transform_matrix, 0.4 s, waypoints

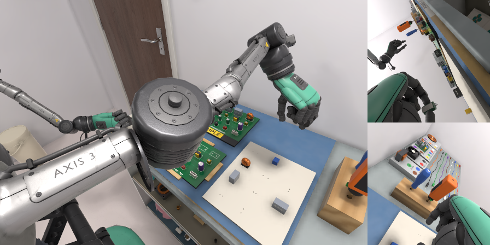R 666 -351 209, 0 0 -100, -1 -100 0, 21, tips 15 21 124, 15 71 125, 7 44 74, -10 40 66, -21 39 59. L 463 189 97, 97 14 -18, -15 99 -7, 3, tips 17 -33 107, 18 -57 109, 7 -44 67, -10 -41 60, -21 -40 54. Base. Camera 216 -425 551, 51 57 -64, 69 -72 -10
right matrix: 1.000 -0.011 -0.002 0.666 -0.011 -1.000 0.001 -0.351 -0.002 -0.001 -1.000 0.209; gripper: 0.021; thumb: 0.015 0.021 0.124; index: 0.015 0.071 0.125; middle: 0.007 0.044 0.074; ring: -0.010 0.040 0.066; little: -0.021 0.039 0.059
left matrix: -0.166 -0.151 0.974 0.463 -0.098 0.986 0.137 0.189 -0.981 -0.073 -0.178 0.097; gripper: 0.003; thumb: 0.017 -0.033 0.107; index: 0.018 -0.057 0.109; middle: 0.007 -0.044 0.067; ring: -0.010 -0.041 0.060; little: -0.021 -0.040 0.054
base: 0.000 0.000 0.000

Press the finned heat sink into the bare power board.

right thumb: 0.015 0.022 0.124; ring: -0.010 0.040 0.065
left matrix: -0.143 -0.141 0.980 0.466 -0.078 0.988 0.131 0.190 -0.987 -0.057 -0.152 0.067; gripper: 0.000; thumb: 0.018 -0.039 0.105; index: 0.019 -0.052 0.106; middle: 0.007 -0.044 0.068
